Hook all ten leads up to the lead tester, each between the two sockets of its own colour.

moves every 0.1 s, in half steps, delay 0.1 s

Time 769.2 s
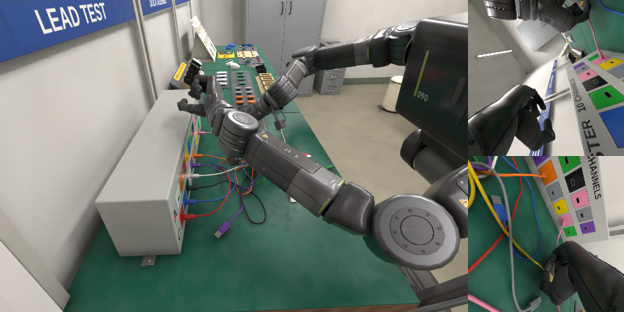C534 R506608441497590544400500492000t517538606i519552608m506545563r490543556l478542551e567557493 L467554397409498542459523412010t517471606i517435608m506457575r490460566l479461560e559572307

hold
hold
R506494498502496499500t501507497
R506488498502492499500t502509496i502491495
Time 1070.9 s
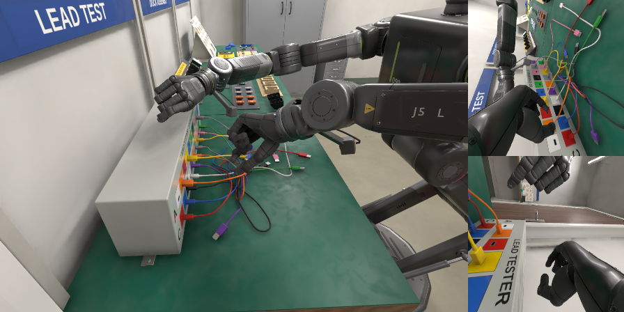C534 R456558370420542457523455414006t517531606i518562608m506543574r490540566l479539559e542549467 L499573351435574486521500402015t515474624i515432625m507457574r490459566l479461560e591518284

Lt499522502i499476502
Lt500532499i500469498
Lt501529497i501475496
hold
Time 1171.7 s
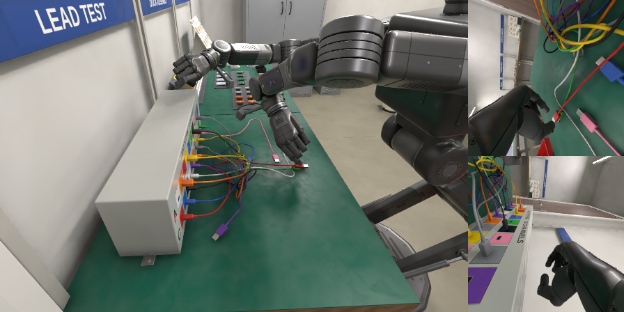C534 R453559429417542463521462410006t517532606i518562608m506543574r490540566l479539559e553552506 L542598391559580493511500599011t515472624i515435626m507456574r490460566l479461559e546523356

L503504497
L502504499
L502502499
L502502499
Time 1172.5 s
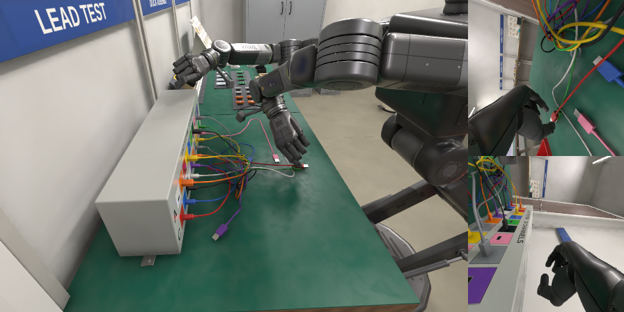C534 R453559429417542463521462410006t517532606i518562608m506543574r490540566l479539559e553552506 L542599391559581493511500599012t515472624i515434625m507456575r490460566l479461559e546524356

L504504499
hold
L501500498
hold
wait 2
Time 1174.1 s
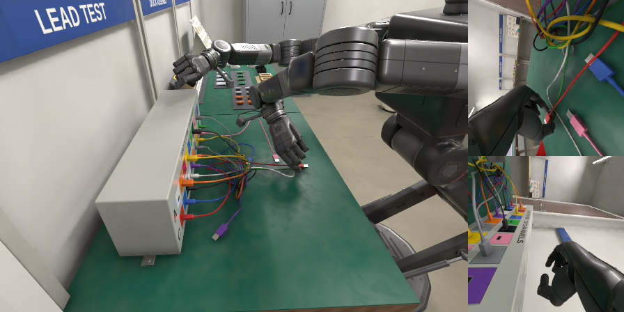C534 R453559429417542463521462410006t517532606i518562608m506543574r490540566l479539559e553552506 L542603391559580493511500599012t515472624i515434625m507456575r490460566l479461559e546526357

Lt500495500i500504500
hold
Lt500495500i501504500
Lt500496500i501504500
Lt500496500i501504500
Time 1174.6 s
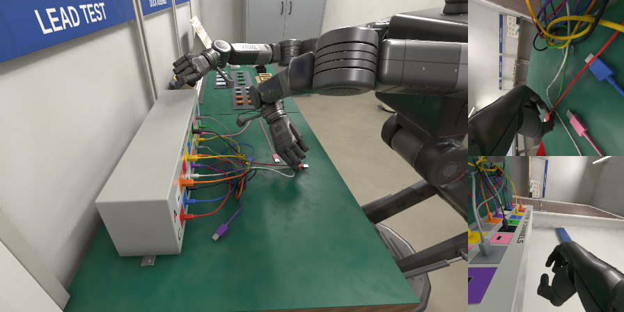C534 R453559429417542463521462410006t517532606i518562608m506543574r490540566l479539559e553552506 L542603391559581493511500599006t515467624i516438625m507456574r490460566l479461559e546526357

L501500498t500496499i500504499
Lt501485495i502514495m500500497r500500497l500499498
Lt503476490i504523490l500500497
Lt504473488i505525488m500500497r500500497
Lt503473488i503527488m500500497r500500497l500500497
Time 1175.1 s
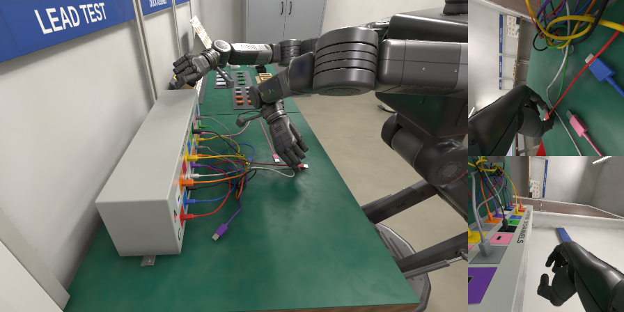C534 R453559429417542463521463410006t517532606i518562608m506543574r490540566l479539559e553552506 L542603391559580493511500599002t515464624i518440625m507456572r490460564l479461557e546527357

Lt505474489m500500497r500500497
Lm500500497r500500497l501499498
Lm500500497r500500497l501499498
hold
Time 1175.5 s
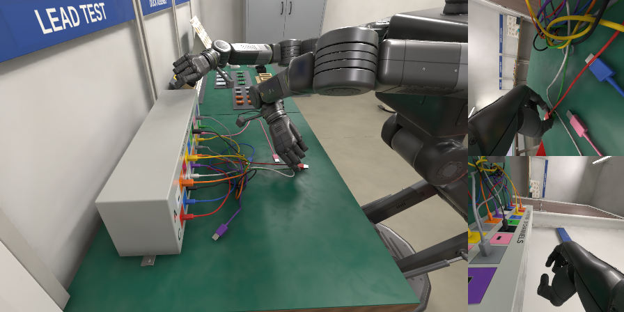C534 R453559429417542463521462410006t517532606i518562608m506543574r490540566l479539559e553552506 L542603391559580493511500599001t514464624i518440625m507456568r490460560l479460554e546527357

L502496499m500500497r500499497l500500498
L502492499
L502488499t506474489m500500497l500499498
L503482497
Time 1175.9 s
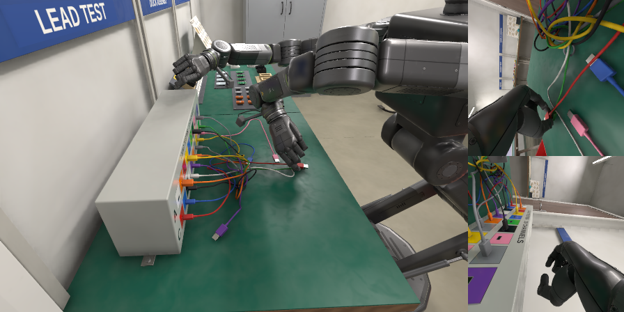C534 R453559429417542463521462410006t517532606i518562608m506543574r490540566l479539559e553552506 L542603391559581493511500599001t514464624i518440625m507456565r491459557l479460552e546526357

L503476497m500499498r499499499l500499499
L503472497
L502476499
Lt506473488r500498499
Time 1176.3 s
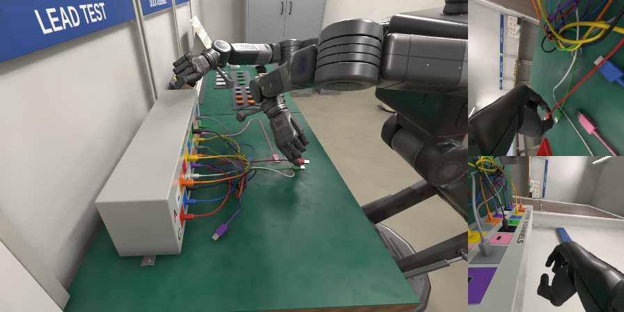C534 R453559429417542463521463410006t517532606i518562608m506543574r490540566l479539559e553552506 L542598390559581493511500599002t515465624i518440625m507455563r490458556l479459551e546524356

hold
hold
hold
hold
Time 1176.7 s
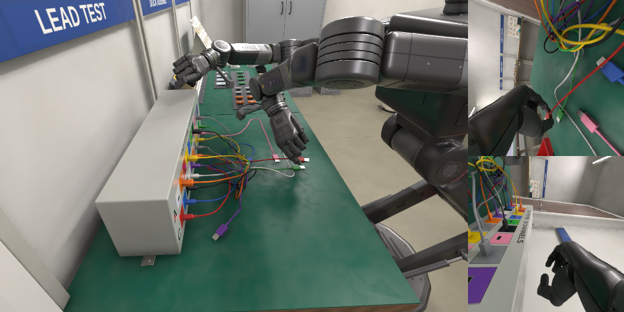C534 R453559429417542463521462410006t517532606i518562608m506543574r490540566l479539559e553552506 L542597391559581493511500599002t516464624i518440626m507455563r490457556l478459551e546523356

L493486492500508500500
L483472484500518500500
L475460478501526502500
L472456477501530502500e508458498
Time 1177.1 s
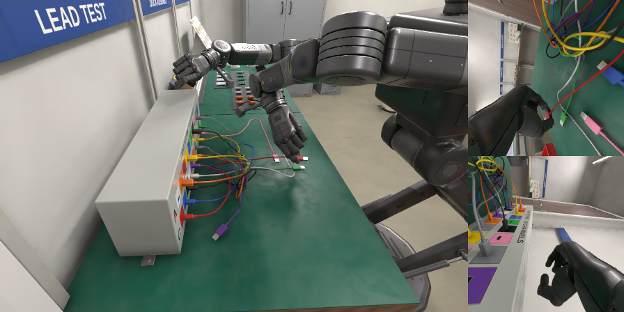C534 R453559429417542463521462410006t517532606i518562608m506543574r490540566l479539559e553552506 L540594389558580489519500598002t516464624i518440626m507455563r490457556l478459551e546521355

L473460479500532500500e511450503
L475464480500532500500t506474488i503527487e511452509
L478472484500532500500e509464503
L481478485501532502500e508470500
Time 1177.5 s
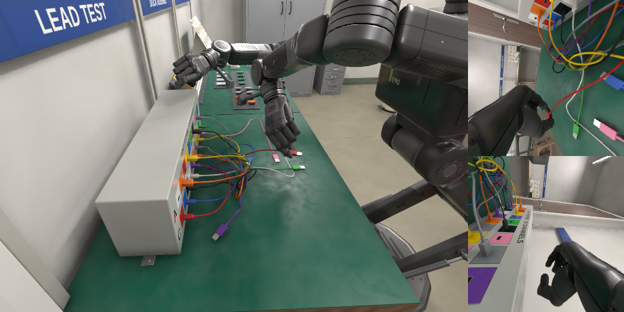C534 R453559429417542463521462410006t517532606i518562608m506543574r490540566l479539559e553552506 L534587384554581477539500592002t518464624i516440625m507455563r490457556l478459551e548512356

L481484487501532502500t502474489i505526488
L479482487500532500500
L481482487500532500500
L481480487500532500500t499475489
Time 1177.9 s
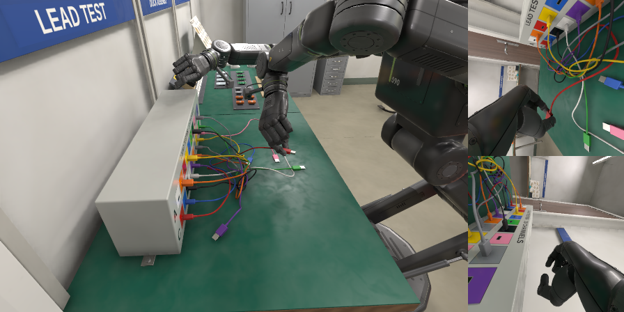C534 R453559429417542463521462410006t517532606i518562608m506543574r490540566l479539559e553552506 L530584382548581465559500581002t521464624i516440625m507455562r490457556l478459551e550507355

L481480487500534500500
L482482489500532500500
L482482489501532502500
L483484486501532502500t498475489
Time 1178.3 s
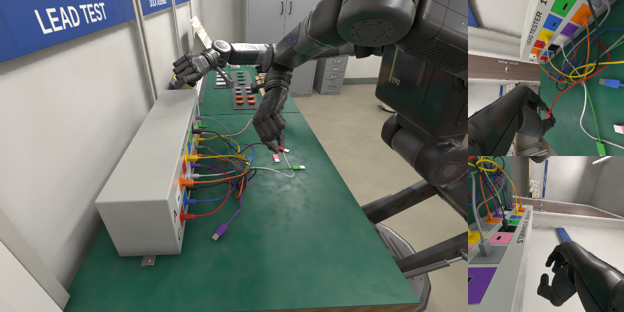C534 R453559429417542463521463410006t517532606i518562608m506543574r490540566l479539559e553552506 L525580379539581455575500566002t520464624i516440625m507455562r490457556l478459551e551504352

L484486488500532500500
L484488488500532500500
L486490488500532500500
L486490490501532502500t498475489i505527487
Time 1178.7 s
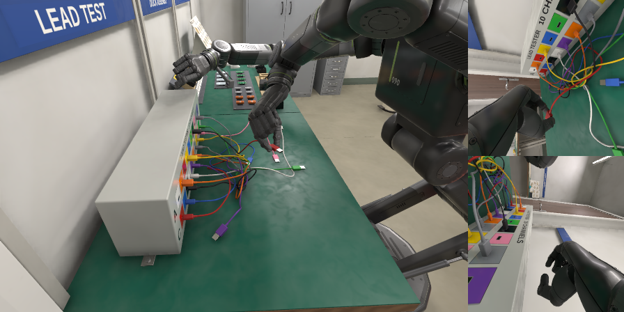C534 R453559429417542463521462410006t517532606i518562608m506543574r490540566l479539559e553552506 L521578377528581448588500547002t519464624i516440625m507455562r490457556l478459551e553500348

L488492489500532500500
L488494489500532500500
L488496489500532500500
L489494491502532499500t505475490
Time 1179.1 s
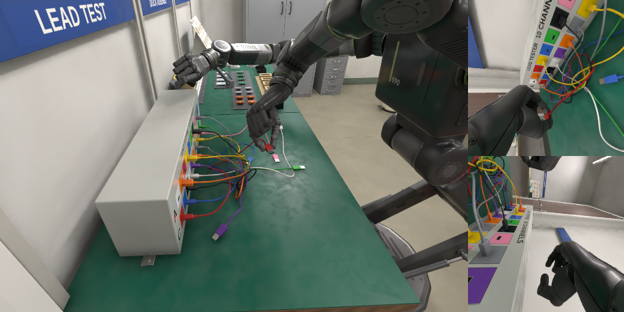C534 R453559429417542463521462410006t517532606i518562608m506543574r490540566l479539559e553552506 L518577375516581443596500527002t513464623i517440625m507455562r490457556l478459551e555498343

L489494491502532499500
L488494489501532502500
L488496489501532502500
L488494489500532500500t507473489
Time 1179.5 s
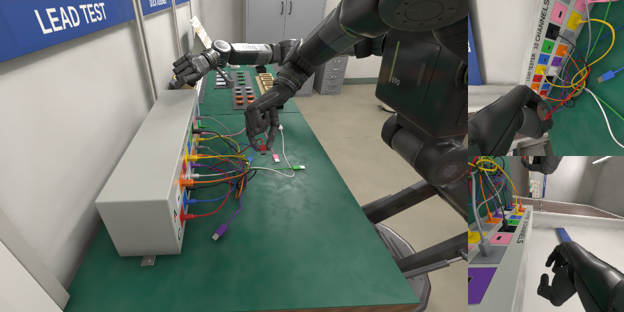C534 R453559429417542463521462410006t517532606i518562608m506543574r490540566l479539559e553552506 L514576373502581441600500504002t513465624i517441625m507455562r490457556l478459551e557496337

L489494491500532500500
L489494491500530500500
L493496492502524499500
L496496495502516499500
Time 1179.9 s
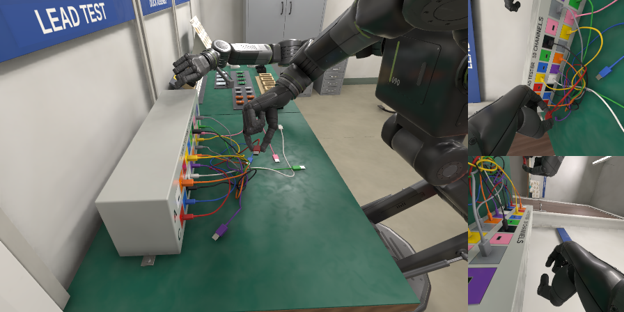C534 R453559429417542463521463410006t517532606i518562608m506543574r490540566l479539559e553552506 L511575371490581442599500483002t515465624i517441625m507455562r490457556l478459551e560496329

hold
L499498498
L500498500500502500500
L502498499
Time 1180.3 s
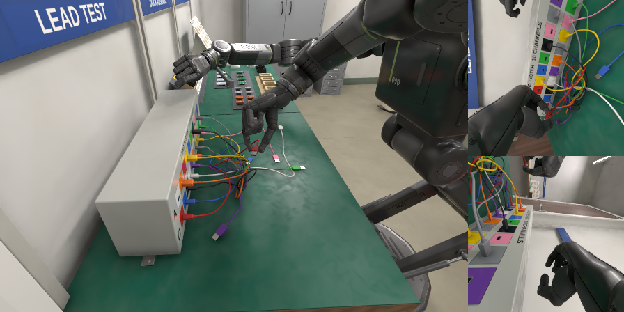C534 R453559429417542463521463410006t517532606i518562608m506543574r490540566l479539559e553552506 L510575371487581443598500478002t516465624i517441625m507455562r490457556l478459551e561496326

hold
hold
hold
R504498478 L496500495500508500500
R504498453 L491502492500518500500t505472488i504527487e509500481
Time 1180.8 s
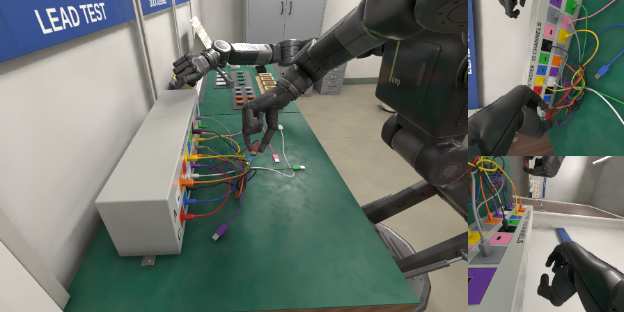C534 R453559429417542463521463410006t517532606i518562608m506543574r490540566l479539559e553552506 L510575371487581443597500477002t516465624i517441625m507455562r490457556l478459551e561496326

R505496425 L486504488500528500500
R506494410 L483506484501534502500e516520449
R506498402 L480508483501538502500e518536434
R507498398 L480508483500540500500e521538433
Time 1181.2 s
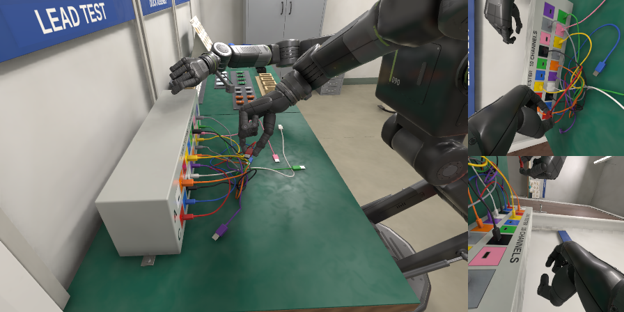C534 R453559414417542463521462410006t517532606i518562608m506543574r490540566l479539559e550551500 L507577369476581446591500458002t517465624i516441625m507455562r490457556l478459551e563497320

R507496400 L481504485500540500500e524534441
R508496402 L481506487500538500500e524542441
R507496412 L479506487502538501500e526532448
R507498425 L479506485502538501500e527526456
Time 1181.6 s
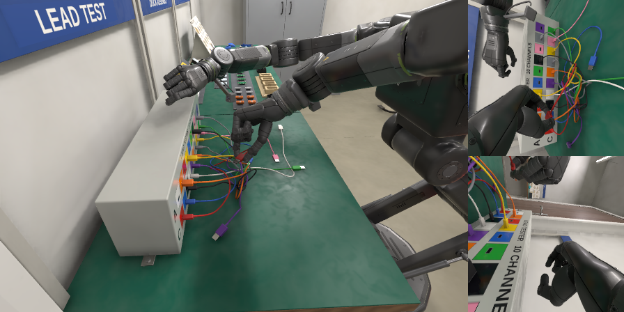C534 R454559394417542463521463410006t517532606i518562608m506543574r490540566l479539559e545548488 L502578366462581455576499436002t518465624i516441625m507455562r490457556l478459551e568504308

R504498444 L479506485500538500500e527522458
R503496461 L479506487500538500500t501472488e523528464
R502496480 L480506489500538500500e521528466
R505496494 L478504490502538501500e516524476
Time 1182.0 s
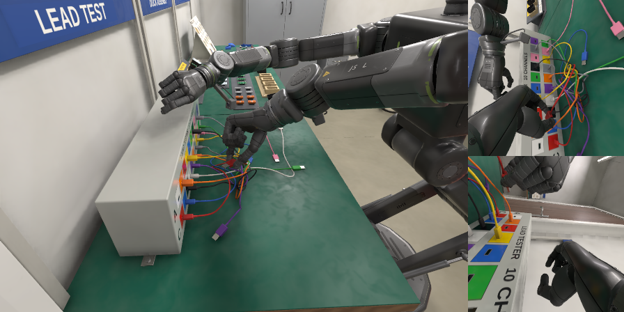C534 R454559383417542463521463410006t517532606i518562608m506543574r490540566l479539559e543547479 L497580363452581467557500418002t517465624i516441625m507455562r490457556l478459551e573509300

L476506490502534501500e510520484
L474504491504530501500e504512493
L473504494506526500500e499510498
L469500495509524502500e498512501
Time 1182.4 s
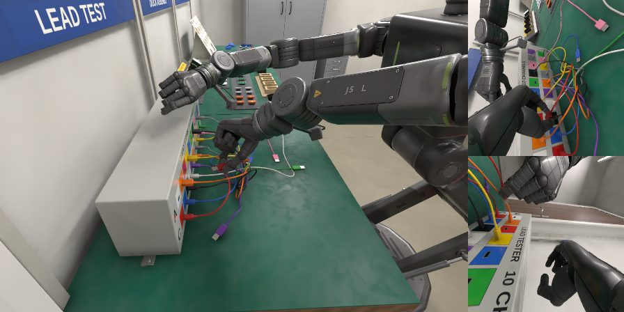C534 R455559383417542463521463410006t517532606i518562608m506543574r490540566l479539559e542546478 L491581362446582480537502407002t517465624i516441625m507455562r490457556l478459551e575513296

L467504495509522503500e493528498
L465502496509522503500e493558492
L467504495509524503500e489578493
L470504497509524503500
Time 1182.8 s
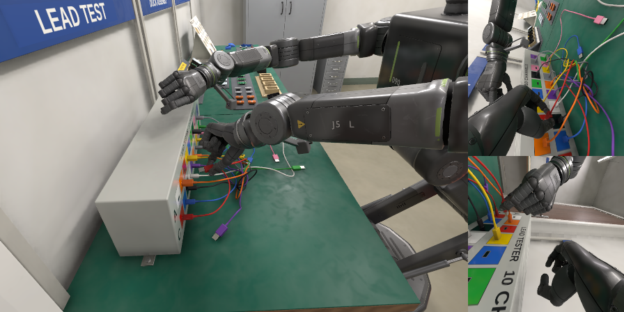C534 R455559383417542463521463410006t517532606i518562608m506543574r490540566l479539559e543546478 L484582361443582494523509403002t517465624i516441625m507455562r490457556l478459551e574519295

L472502498509520503500
L479498500507516502500
L490498501
L499498502501504502500
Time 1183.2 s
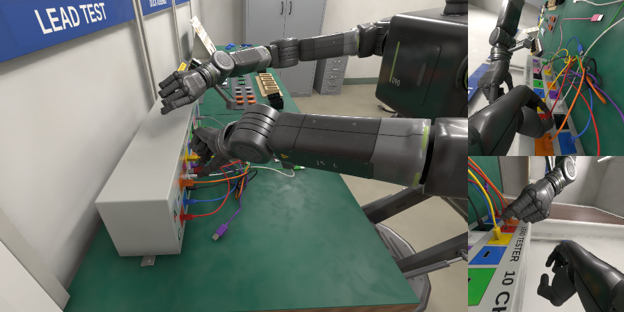C534 R455559383417542463521463410006t517532606i518562608m506543574r490540566l479539559e543546478 L479583360442581506510515402002t517465624i516441625m507455562r490457556l478459551e573532295

hold
hold
R502498501
hold
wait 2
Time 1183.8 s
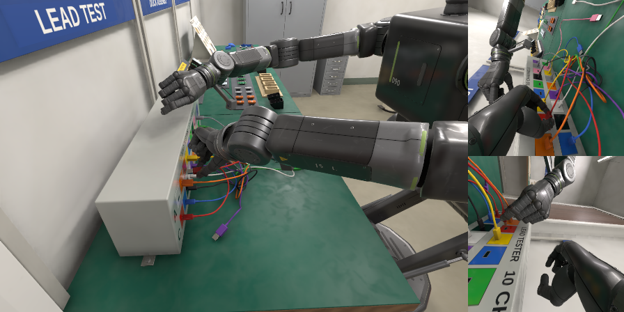C534 R455559383417542463521463410006t517532606i518562608m506543574r490540566l479539559e543546478 L479583361441581507510515402002t517465624i516441625m507455562r490457556l478459551e573533295

Lt501472488
hold
R504496505 L502496506
hold
hold
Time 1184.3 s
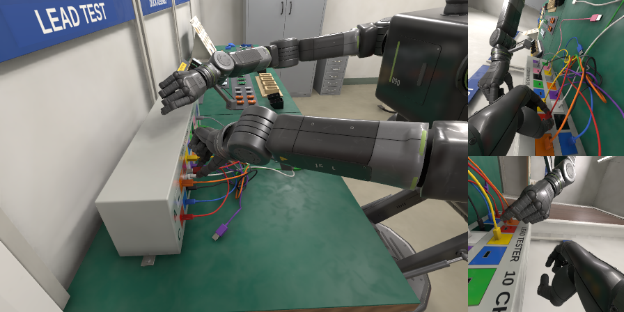C534 R455559383417542463521463410006t517532606i518562608m506543574r490540566l479539559e543546478 L478583361441581507510515402002t516465624i516441625m507455562r490457556l478459551e573533295

L502496501
hold
hold
hold
L501498504487508500500
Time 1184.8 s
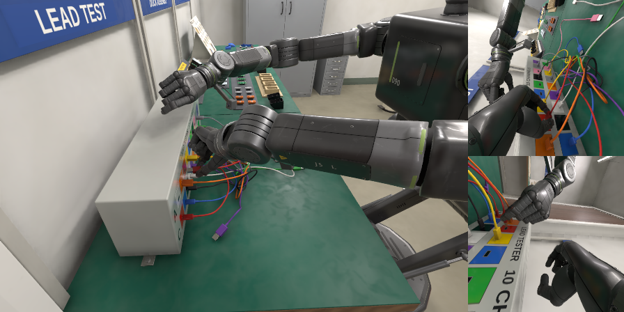C534 R455559383417542463521463410006t517532606i518562608m506543574r490540566l479539559e543546478 L479583361441581507509515402002t515465624i516441625m507455562r490457556l478459551e573533295

L498498507477512501500
L496498507479510500500
L497498503
L498498501
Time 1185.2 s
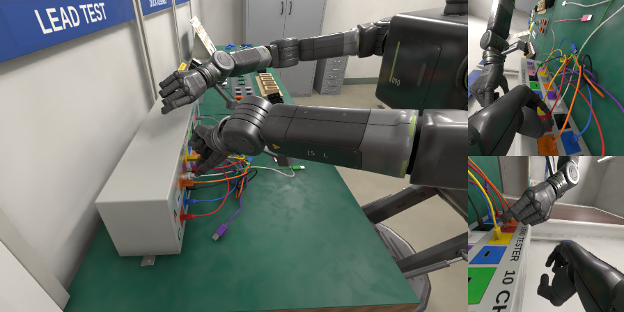C534 R455559383417542463521463410006t517532606i518562608m506543574r490540566l479539559e543546478 L478583361441581501504505400002t515465624i516441625m507455562r490457556l478459551e570531297

L498496499
L496496501
L497498503
L497498503
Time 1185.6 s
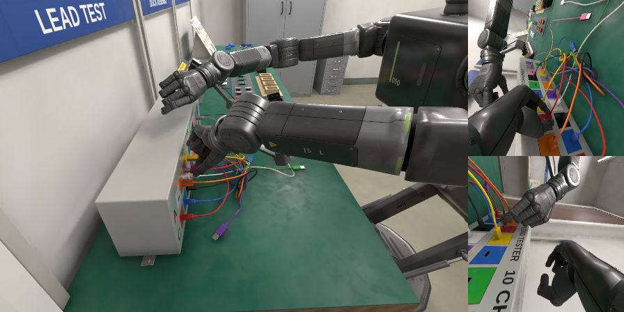C534 R455559383417542463521463410006t517532606i518562608m506543574r490540566l479539559e543546478 L477583361442581501504504400002t515465624i516441625m507455562r490457556l478459551e569531298

hold
hold
hold
hold
hold
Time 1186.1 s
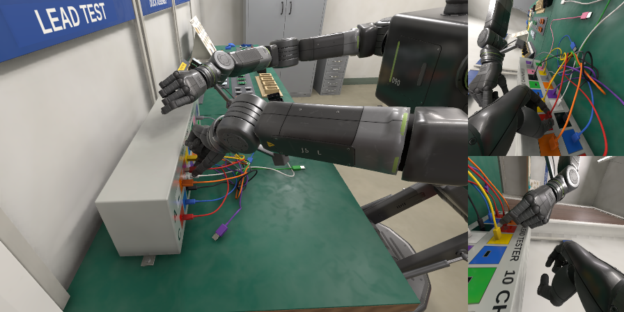C534 R455559383417542463521463410006t517532606i518562608m506543574r490540566l479539559e543546478 L476583361442581501504504400002t515465624i516441625m507455562r490457556l478459551e569531298

hold
L499498502
L495498504
L494498502
L494498502
L492498502
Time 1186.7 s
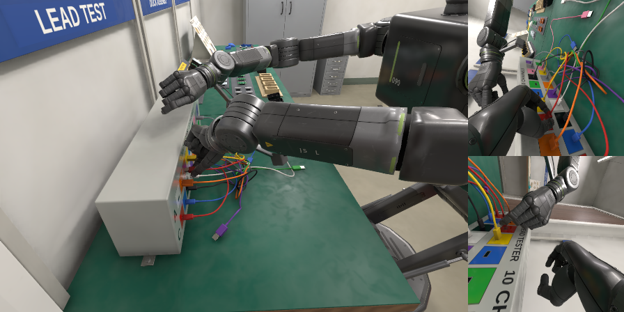C534 R455559383417542463521463410006t517532606i518562608m506543574r490540566l479539559e543546478 L476583361442581501504504400002t516465624i516441625m507455562r490457556l478459551e568531299

L490498503
L492498500
L492498500
L489498499
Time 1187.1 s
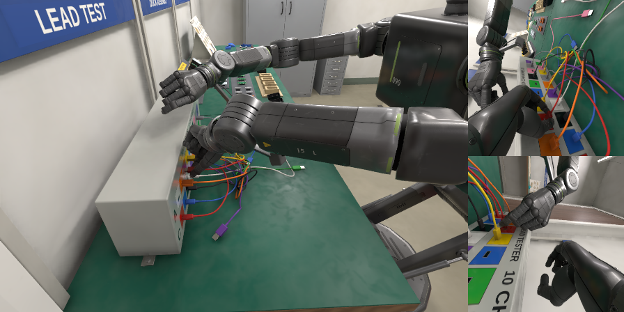C534 R455559383417542463521463410006t517532606i518562608m506543574r490540566l479539559e543546478 L475584361442581501504504400002t517465624i516441625m507455562r490457556l478459551e568532300

Le495498506
hold
hold
hold
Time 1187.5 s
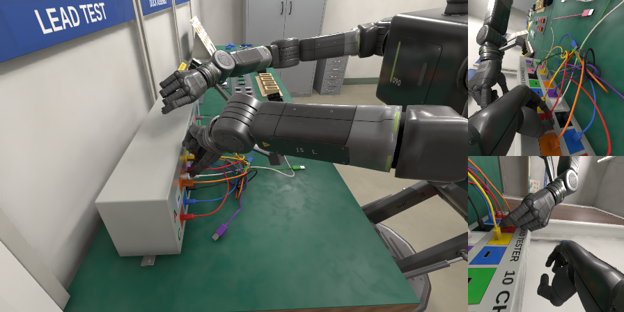C534 R455559383417542463521463410006t517532606i518562608m506543574r490540566l479539559e543546478 L475584362442582501503504400002t517465624i516441625m507455562r490457556l478459551e567531300

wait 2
L496498501t499486495i502515494
L501498502t500499500i500501500
L501498502t500501500i500499500
Lt500502500i500499500
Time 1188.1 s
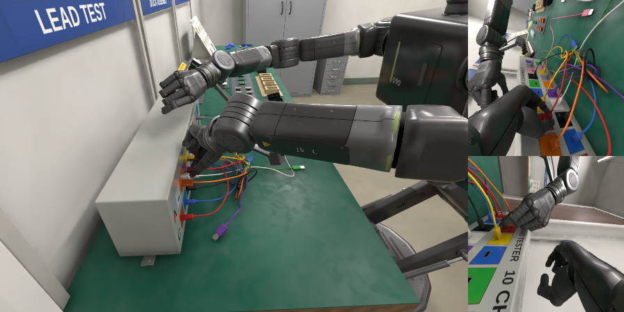C534 R455559383417542463521463410006t517532606i518562608m506543574r490540566l479539559e543546478 L475584362442581501504504400003t517465624i516440625m507455562r490457556l478459551e568531300

Lt500502500i500499500
Lt500502500i500498500
L509496503498500501500t500503500i500496500
L511496503t500504500i500497500m500500501r500501501l500500501
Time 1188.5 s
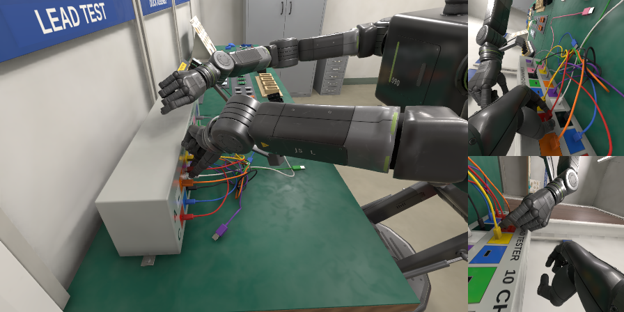C534 R455559383417542463521463410006t517532606i518562608m506543574r490540566l479539559e542546478 L474584362442581501504504400007t517468624i516437625m507455562r490457556l478459551e568531300

L518496503497500505500t499503500i500499500m500501505r500502504l500501503
L522496504496500507500m500501506
L526496503495500510500t498501500i499500500m500500506r500501507l501502505
L526498505497500509500m499500504r500501505l500501504
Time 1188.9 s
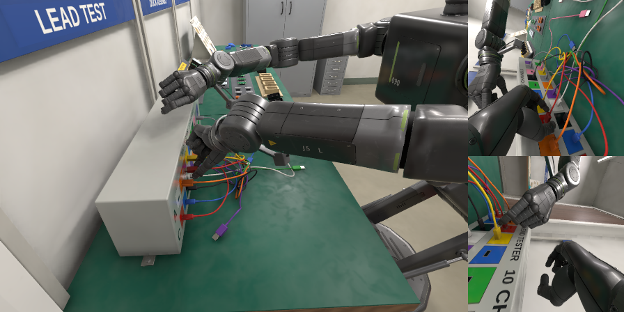C534 R455559383417542463521463410006t517532606i518562608m506543574r490540566l479539559e542546478 L477584362439580499504502400011t516472624i516435625m507456567r490459559l478460553e570530298

L522500504498500507500t499500500m499499503r500500504
L516498504m500500502r500500502l500500502
L509498502m500500502r500500502
L505498503m500500502l501500502
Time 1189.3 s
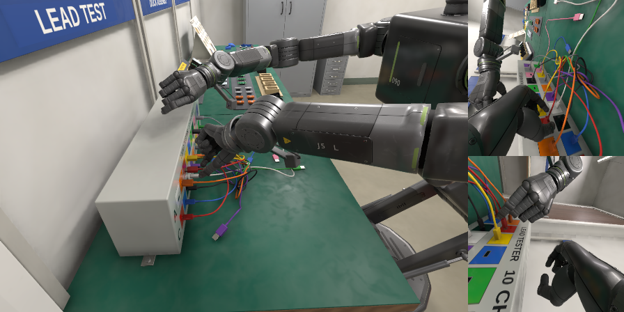C534 R455559383417542463521463410006t517532606i518562608m506543574r490540566l479539559e543546478 L481583362436577498504500400012t515472624i515434625m506456571r490459564l478461557e572528295

Lm500500502
hold
Lm500500501
Lm500500501
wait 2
L498498501t500495500i501505500
L496496499
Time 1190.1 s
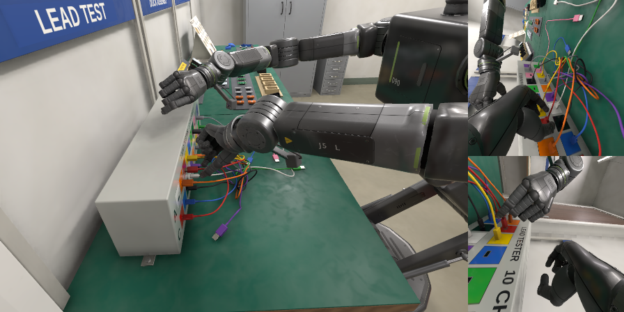C534 R455559383417542463521463410006t517532606i518562608m506543574r490540566l479539559e543546478 L481583362436577498504500400012t515472624i515434625m507456574r490459566l479461559e573528295

L496496499t500495500i501505500
L498496499t500496500i500505500
Lt500496500i500505500e499494502
Lt500496500i500505500
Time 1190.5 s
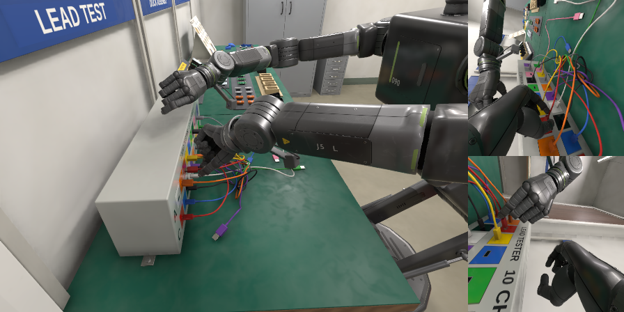C534 R455559383417542463521463410006t517532606i518562608m506543574r490540566l479539559e543546478 L480583362436577498504500400003t515466624i516440626m506456574r490459566l479461559e572529295

Lt500495500i501506500
L501498502t500495500i501506500
L498498501t500495500i501506499
L494498502t500495500i501507498
